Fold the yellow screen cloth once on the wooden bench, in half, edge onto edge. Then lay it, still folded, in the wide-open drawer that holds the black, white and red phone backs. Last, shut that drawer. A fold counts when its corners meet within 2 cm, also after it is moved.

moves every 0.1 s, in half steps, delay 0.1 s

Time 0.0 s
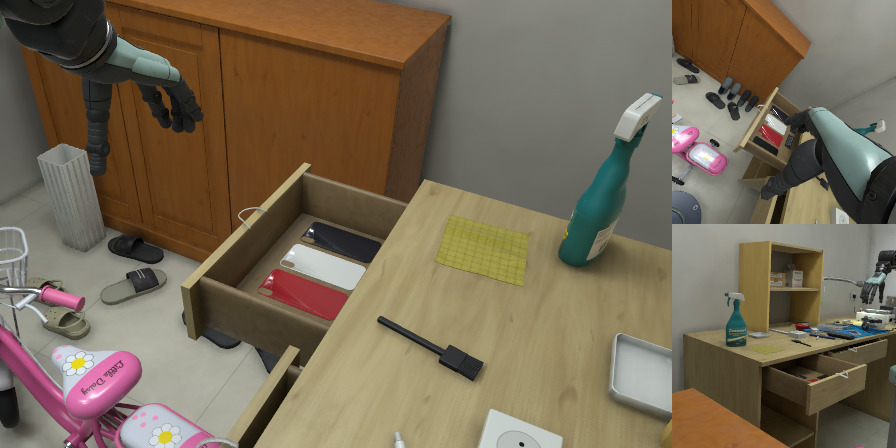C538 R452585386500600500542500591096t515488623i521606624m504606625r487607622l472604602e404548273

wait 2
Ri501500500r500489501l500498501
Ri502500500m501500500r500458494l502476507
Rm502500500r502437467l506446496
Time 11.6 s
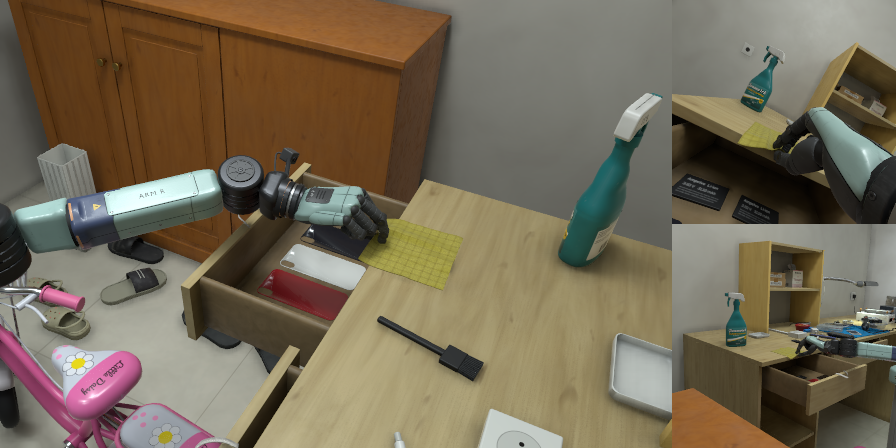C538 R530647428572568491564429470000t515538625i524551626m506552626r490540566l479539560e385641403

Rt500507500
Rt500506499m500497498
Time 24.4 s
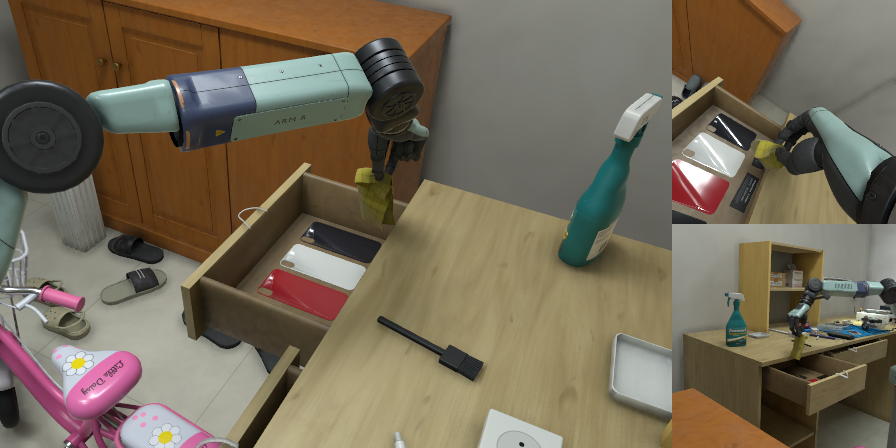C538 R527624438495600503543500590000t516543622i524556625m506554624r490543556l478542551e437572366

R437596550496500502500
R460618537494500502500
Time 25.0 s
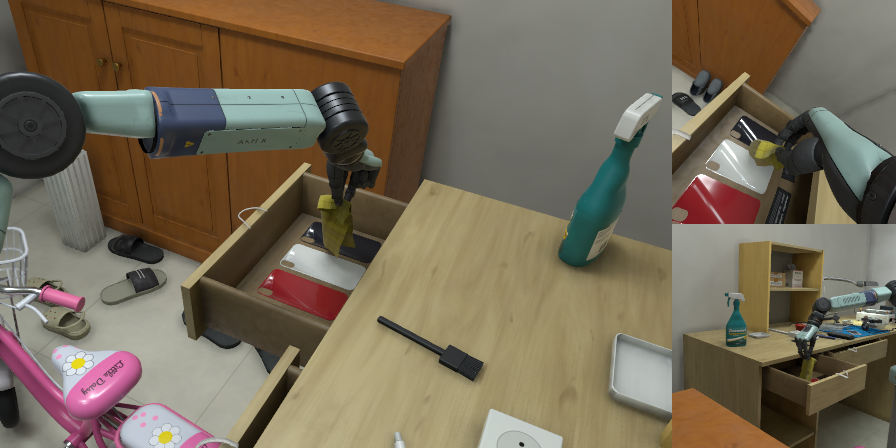C538 R514648449494600498542504591000t516543622i524556625m506554624r490543556l478542551e430575373

R473586460483500509500
R468570446479500509500
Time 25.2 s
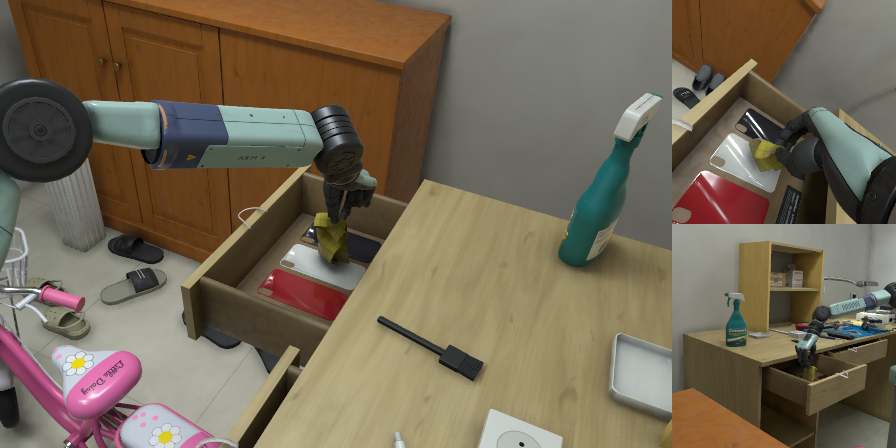C538 R512659447492599494542509590000t516543622i524556625m506554624r490543556l478542551e430578375

R464562438479500509500
R464552436479500509500
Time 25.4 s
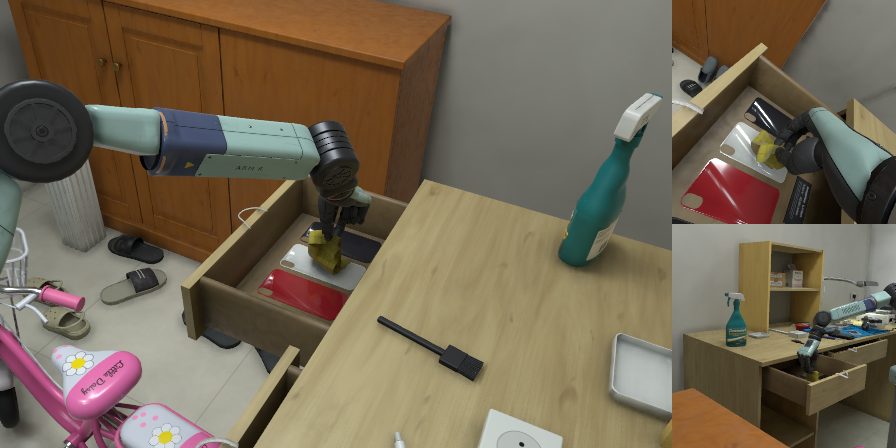C538 R510663443490599490542513590000t516543622i524556625m506554624r490543556l478542551e430578376

R464542438481500509500e480494503
R468534442483500509500e480494503
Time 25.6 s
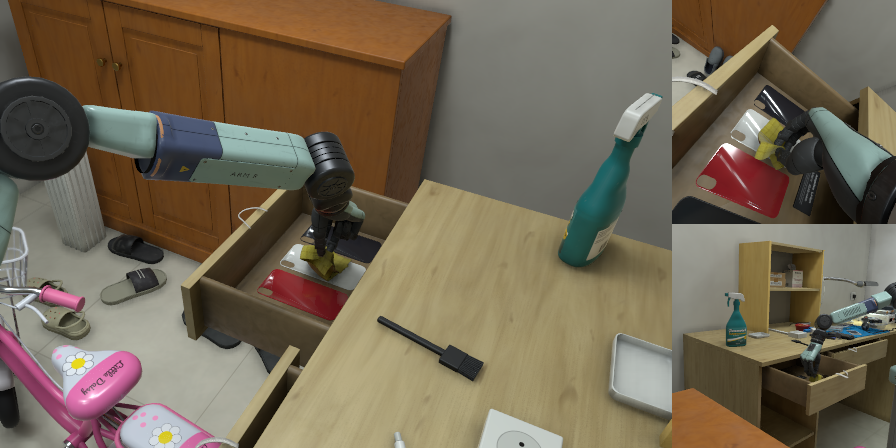C538 R506669437486598483541521589000t516543622i524556625m506554624r490543556l478542551e428577376

R470530446486500507500
R482532465496500500500
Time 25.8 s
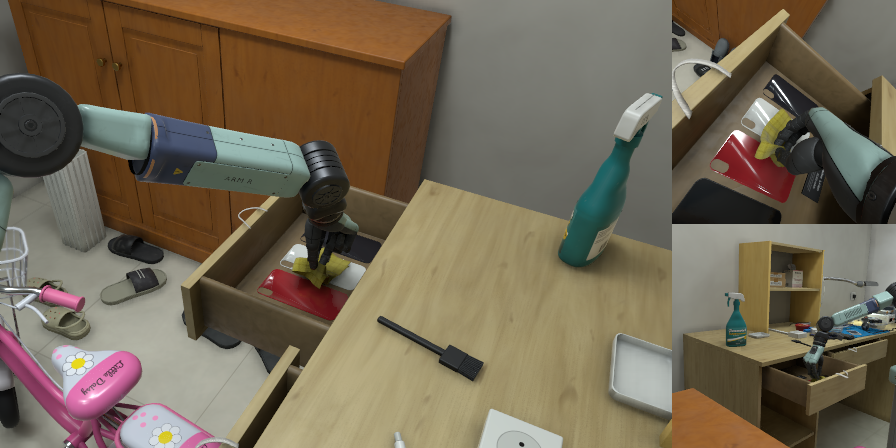C538 R504671433485597479541525588000t516543622i524556625m506554624r490543556l478542551e427577376

R491534487510500495500
R502530506523500488500
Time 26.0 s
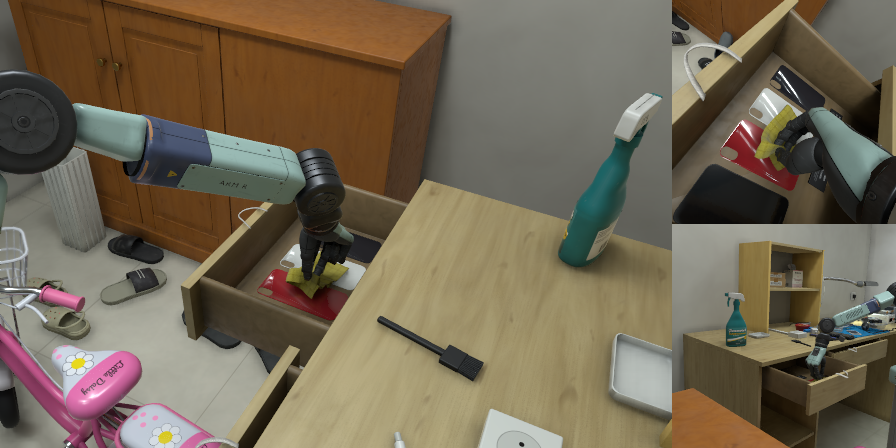C538 R502674429484596477541528587000t516543622i524556625m506554624r490543556l478542551e426575375

R505524512531500486500
R505514512531500486500
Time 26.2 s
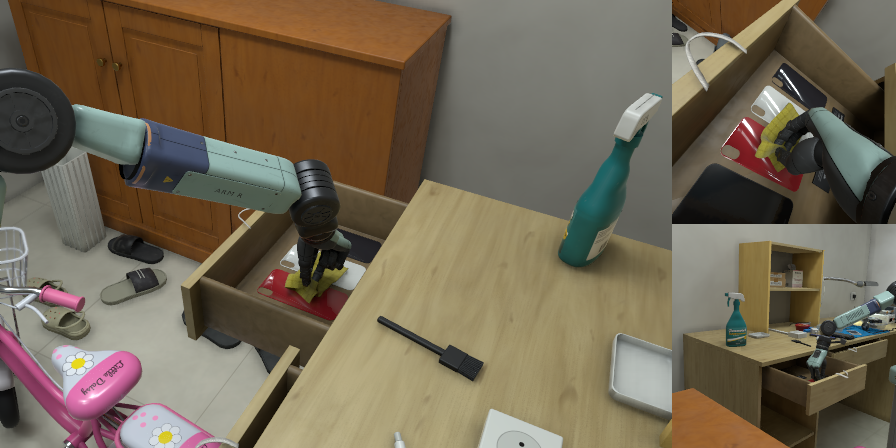C538 R502676429486597481541523588000t516543622i524556625m506554624r490543556l478542551e426575375

R505510508525500488500
R502504506516500493500
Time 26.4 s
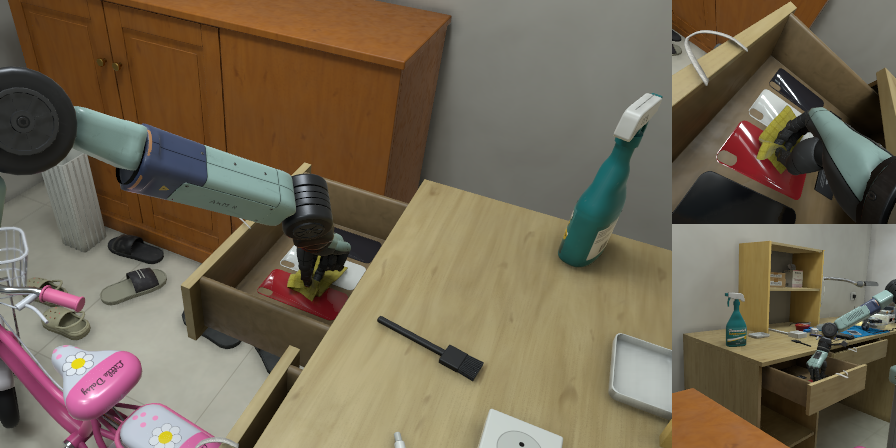C538 R503678431491599492542511590000t516543622i524556625m506554624r490543556l478542551e429572370

hold
hold
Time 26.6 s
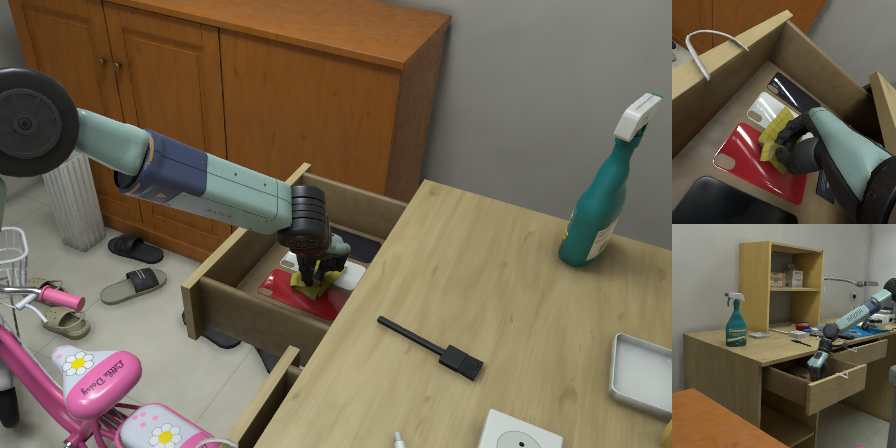C538 R503678432493600497542506590000t516543622i524556625m506554624r490543556l478542551e430571369

hold
hold
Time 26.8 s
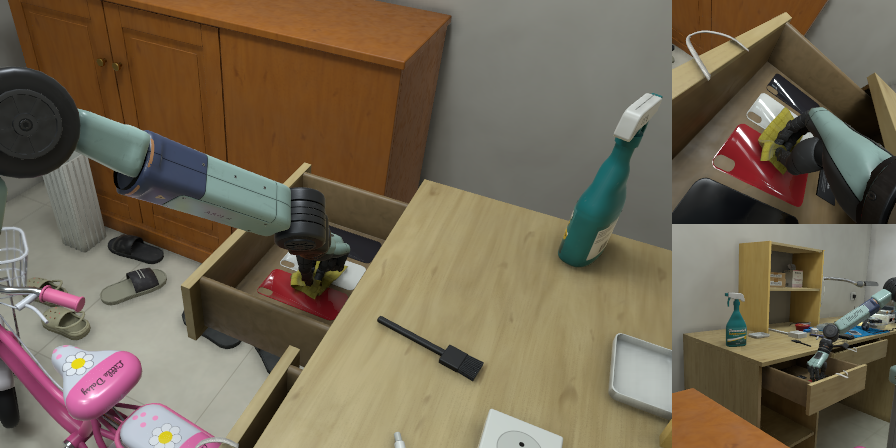C538 R503678432493600497542505590000t516543622i524556625m506554624r490543556l478542551e430571369

R500500498t500505498i499496498m500498499r500500501l500500501
Rt499495501i499503500m500505501r501498503
R500502496t499485502i500511500m500513501r500498506l501499504
R498502496t499481503i500514501m500515502r500498509l501498505
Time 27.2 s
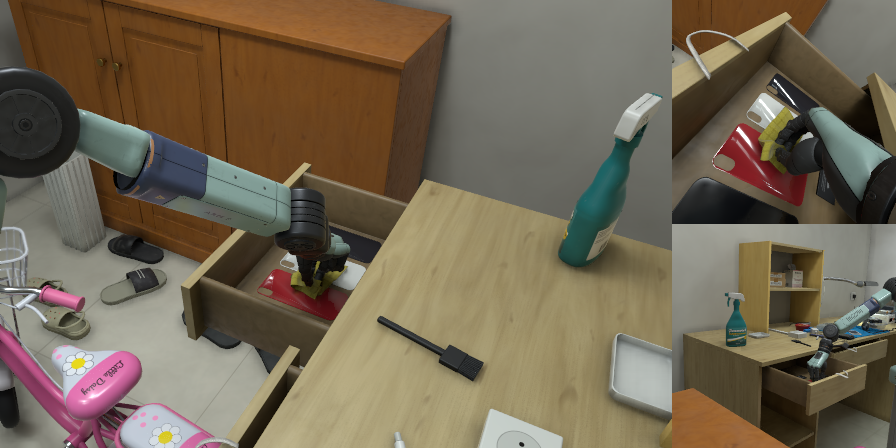C538 R503678431493600497542505590005t515539623i523559625m506559624r490541559l478542552e430571369

R498500494m500511501
hold
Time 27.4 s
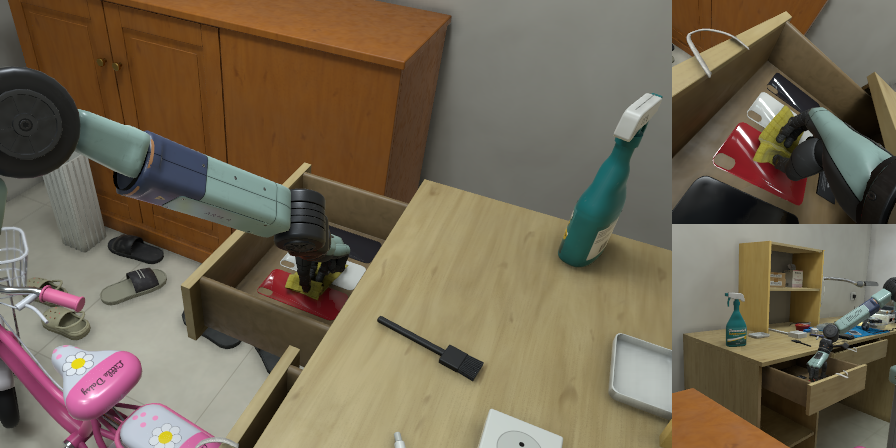C538 R503678431493600497542505590023t515529624i524567625m506567625r490540563l478540555e430571369

R498500496t500497500m500503500l500500502
R498498496
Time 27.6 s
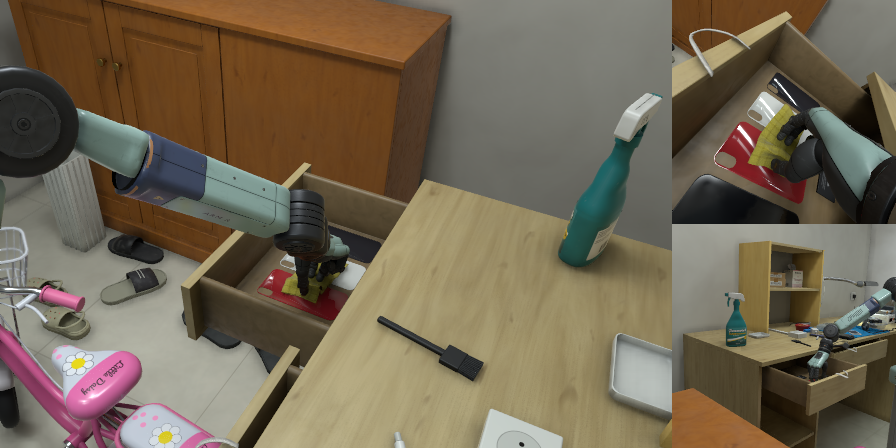C538 R503678431493600497542505590030t515524625i524570625m506570625r490540565l478540557e430570368

R498488496m501500500l500500502
R500472498
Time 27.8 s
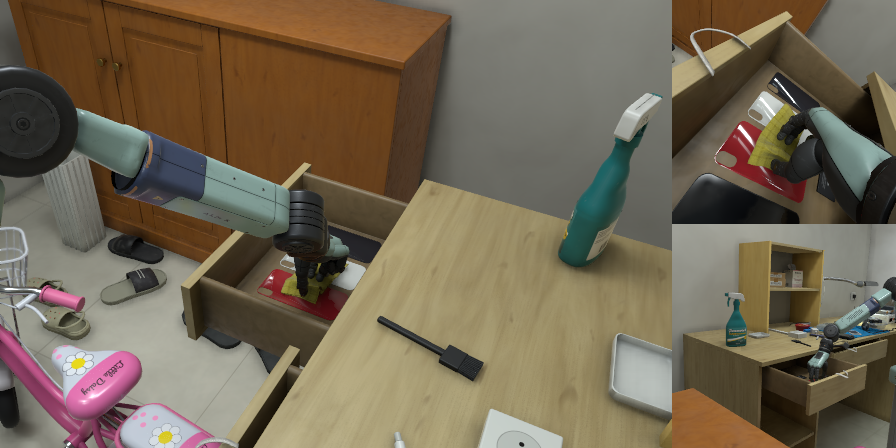C538 R503678430493600497542505590031t515524625i524570625m506571625r490540566l478540558e430570368

R498452498m500499500
R498434496500502498500
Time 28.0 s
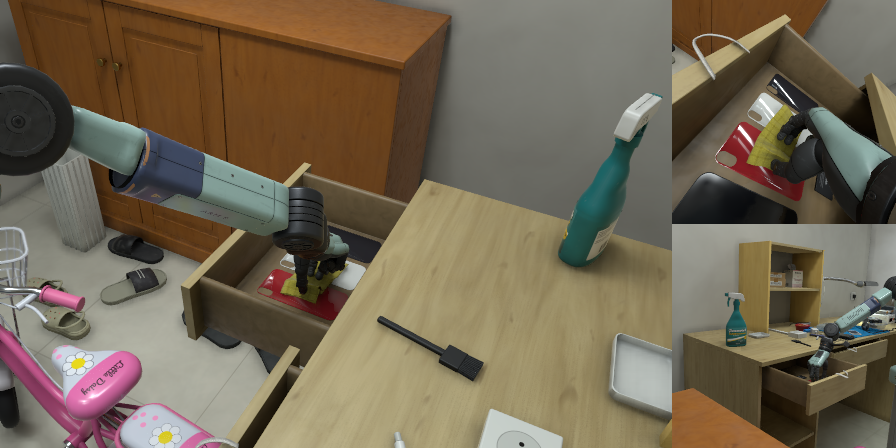C538 R503675430493600497542505590031t515524625i524570625m507570625r490540566l478540559e428569367

R493424490502514496500l501499501
R489422485502528496500e431462487
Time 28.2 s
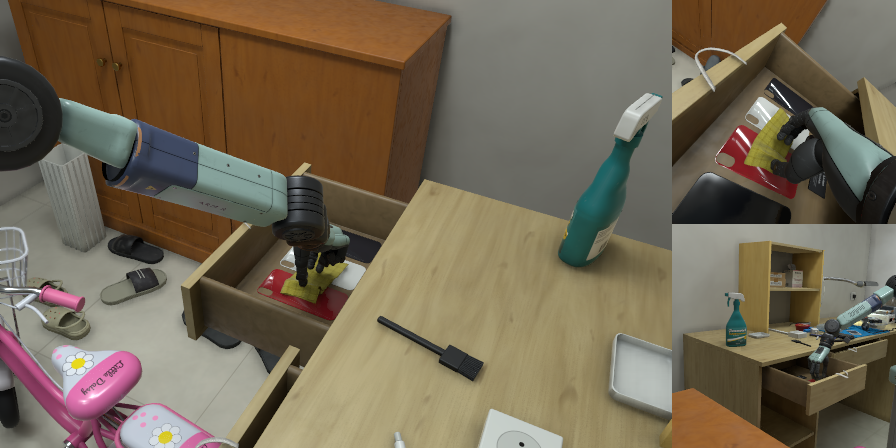C538 R502670430493600497543505590031t515524625i524570625m506570625r490540566l478540559e427567366

R485422481502538494500
R480424477502542494500
